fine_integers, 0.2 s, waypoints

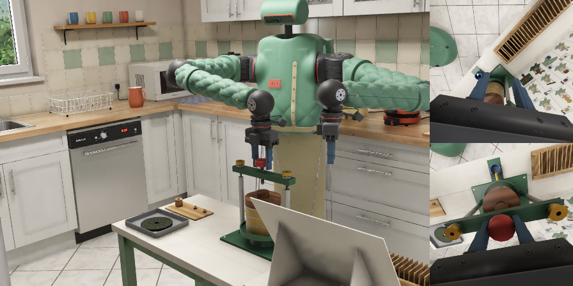R 887 127 289, 0 0 -100, 41 91 0, 47. L 858 349 320, 0 0 -100, 99 11 0, 46. Base. Camera 2415 626 762, -89 -39 -24, -39 92 -5
88745,12672,28935,-6571,-30719,24,4665,85820,34918,31968,20883,23429,7,4631,0,0,0

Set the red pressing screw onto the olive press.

88675,12655,28732,-6689,-30622,-48,2981,85841,34925,31959,20892,23439,16,4631,1,-1,5
